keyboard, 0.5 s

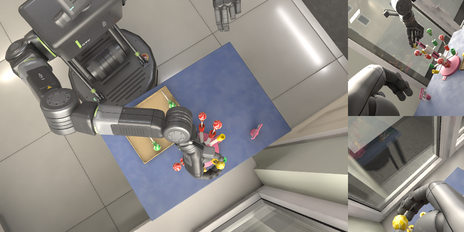R 121 876 -2, 74 67 0, -35 39 -85, 20, tips 15 28 124, 25 62 126, 6 63 125, -10 43 56, -22 42 50. L 146 838 429, 25 87 -42, 8 41 91, 33, tips 15 -23 124, 24 -71 126, 6 -71 125, -10 -40 66, -21 -39 60. Camera 1899, -1 99 16, 100 1 0

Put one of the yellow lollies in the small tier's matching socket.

R> d1 f1 z5 thumb -1 -16 3 index 2 13 3 middle 0 7 1
